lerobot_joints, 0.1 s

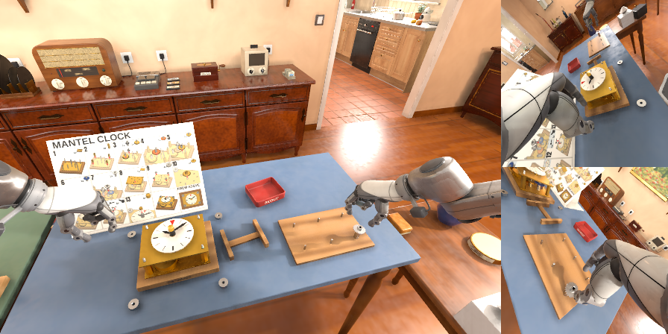R joints 77 101 -124 111 -13 7 94, 496 -461 98, 3 2 -100, 86 51 3, 29, tips 13 19 134, 17 82 135, 7 47 80, -11 43 71. L joints 100 69 -131 101 -11 27 88, 591 217 159, 1 -3 -100, -25 97 -3, 21, tips 14 -24 134, 17 -77 136, 7 -47 80, -11 -44 71. Torso joints 725. Base. Camera 137 -26 637, 76 -22 -61, -28 -96 0
{"right_j1.pos": 77.4, "right_j2.pos": 101.4, "right_j3.pos": -123.6, "right_j4.pos": 110.9, "right_j5.pos": -12.9, "right_j6.pos": 6.9, "right_j7.pos": 94.4, "right_grip.pos": 28, "right_thumb_x.pos": 13.4, "right_thumb_y.pos": 19.3, "right_thumb_z.pos": 134.1, "right_index_x.pos": 16.5, "right_index_y.pos": 81.8, "right_index_z.pos": 135.0, "right_middle_x.pos": 6.7, "right_middle_y.pos": 47.2, "right_middle_z.pos": 79.8, "right_ring_x.pos": -10.7, "right_ring_y.pos": 43.4, "right_ring_z.pos": 71.1, "left_j1.pos": 100.2, "left_j2.pos": 69.2, "left_j3.pos": -130.8, "left_j4.pos": 100.8, "left_j5.pos": -11.1, "left_j6.pos": 26.5, "left_j7.pos": 88.1, "left_grip.pos": 21, "left_thumb_x.pos": 14.3, "left_thumb_y.pos": -24.5, "left_thumb_z.pos": 134.1, "left_index_x.pos": 16.7, "left_index_y.pos": -77.1, "left_index_z.pos": 135.6, "left_middle_x.pos": 6.6, "left_middle_y.pos": -46.8, "left_middle_z.pos": 80.3, "left_ring_x.pos": -10.6, "left_ring_y.pos": -43.6, "left_ring_z.pos": 71.0, "t1.pos": 724.6, "forward.pos": 0.0, "left.pos": 0.0, "turn_left.pos": 0.0}

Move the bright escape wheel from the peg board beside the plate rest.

{"right_j1.pos": 72.9, "right_j2.pos": 101.8, "right_j3.pos": -119.9, "right_j4.pos": 111.1, "right_j5.pos": -10.3, "right_j6.pos": 6.3, "right_j7.pos": 91.1, "right_grip.pos": 28, "right_thumb_x.pos": 13.3, "right_thumb_y.pos": 18.9, "right_thumb_z.pos": 134.0, "right_index_x.pos": 16.5, "right_index_y.pos": 81.3, "right_index_z.pos": 135.4, "right_middle_x.pos": 6.3, "right_middle_y.pos": 46.5, "right_middle_z.pos": 79.0, "right_ring_x.pos": -10.7, "right_ring_y.pos": 43.7, "right_ring_z.pos": 70.7, "left_j1.pos": 100.2, "left_j2.pos": 69.2, "left_j3.pos": -130.8, "left_j4.pos": 100.8, "left_j5.pos": -11.1, "left_j6.pos": 26.5, "left_j7.pos": 88.1, "left_grip.pos": 21, "left_thumb_x.pos": 14.5, "left_thumb_y.pos": -24.6, "left_thumb_z.pos": 134.1, "left_index_x.pos": 17.1, "left_index_y.pos": -76.6, "left_index_z.pos": 135.6, "left_middle_x.pos": 6.5, "left_middle_y.pos": -47.0, "left_middle_z.pos": 80.6, "left_ring_x.pos": -10.6, "left_ring_y.pos": -43.5, "left_ring_z.pos": 71.0, "t1.pos": 724.6, "forward.pos": 0.0, "left.pos": 0.0, "turn_left.pos": 0.0}
